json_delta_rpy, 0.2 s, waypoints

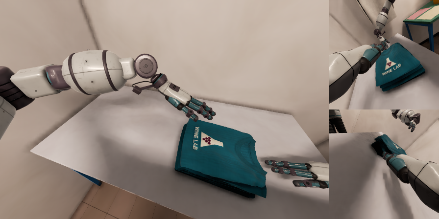R 462 -531 1, 12 23 -97, 15 96 24, 32, tips 72 128 91, 37 177 119, 6 184 133. L 572 -9 198, -3 -18 -98, 16 97 -19, 35, tips 73 -128 92, 38 -177 119, 7 -189 125. Base. Head 9 43. Camera 229 12 558, 72 11 -68, 15 -99 0

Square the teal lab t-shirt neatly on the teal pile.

{"right": {"position": {"x": -0.4, "y": 11.6, "z": 0.4}, "rotation": {"roll": 0.1, "pitch": 0.0, "yaw": 0.0}, "grip": 0.26, "thumb": {"thumb_x": 0.6, "thumb_y": 0.2, "thumb_z": 0.0}, "index": {"index_x": 0.0, "index_y": -0.7, "index_z": 0.7}, "middle": {"middle_x": 0.0, "middle_y": 0.8, "middle_z": -1.9}}, "left": {"position": {"x": 0.1, "y": 0.0, "z": 0.0}, "thumb": {"thumb_x": 0.1, "thumb_y": 0.4, "thumb_z": -0.3}, "index": {"index_x": 0.3, "index_y": 0.2, "index_z": 0.1}, "middle": {"middle_x": 0.0, "middle_y": 0.5, "middle_z": 0.7}}, "head": {"pan": -0.1, "tilt": 0.1}}
